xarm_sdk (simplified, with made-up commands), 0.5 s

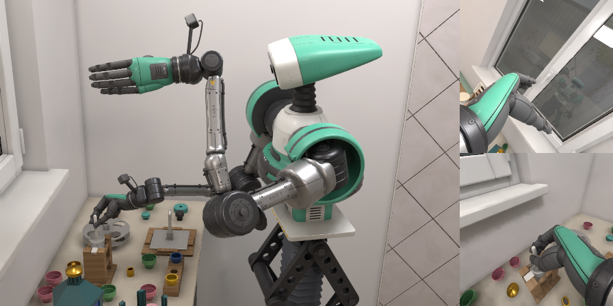R 572 -214 198, 67 22 -71, 36 -93 6, 3, tips 15 37 124, 23 53 125, 6 56 125, -10 43 56, -22 42 51. L 500 120 765, 71 -66 -23, -70 -71 -11, 96, tips 15 12 123, 21 -106 124, 4 -106 125, -13 -107 122, -28 -104 102. Base. Camera 511 1447 1108, -19 -90 -38, -98 20 3
right.set_servo_cartesian([572.4, -213.7, 198.3, 175.0, -44.8, 24.9])
right.set_gripper_position(23)
right.move_thumb(15.2, 36.8, 123.8)
right.move_index(23.3, 53.1, 125.4)
right.move_middle(5.5, 55.7, 125.1)
right.move_ring(-9.7, 43.3, 56.0)
right.move_little(-21.9, 41.6, 50.7)
left.set_servo_cartesian([499.8, 120.4, 765.0, -153.7, -75.0, -70.1])
left.set_gripper_position(850)
left.move_thumb(15.0, 12.0, 123.1)
left.move_index(21.1, -105.6, 124.2)
left.move_middle(4.0, -106.2, 125.3)
left.move_ring(-12.6, -106.9, 121.5)
left.move_little(-28.1, -104.4, 102.2)
base.move(0.0, 0.0, 0.0)

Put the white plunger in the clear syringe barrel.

right.set_servo_cartesian([572.0, -212.9, 187.5, 175.1, -44.7, 24.9])
right.set_gripper_position(0)
right.move_thumb(14.7, 40.7, 122.3)
right.move_index(23.4, 51.7, 124.9)
right.move_middle(5.5, 52.2, 123.5)
right.move_ring(-9.8, 43.2, 56.2)
right.move_little(-21.6, 41.6, 50.6)
left.set_servo_cartesian([499.5, 120.6, 765.0, -153.7, -75.0, -70.1])
base.move(0.1, 0.1, 0.0)
